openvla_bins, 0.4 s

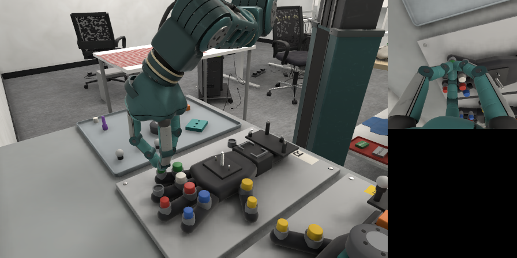R -60 55 465, 1 89 45, 99 5 -11, 0, tips 0 -6 152, 7 4 153, -7 4 153. Base. Camera 332, -3 -88 -47

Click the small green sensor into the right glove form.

128 130 130 128 128 128 114 128 128 128 128 128 128 128 128 128 128 128 128
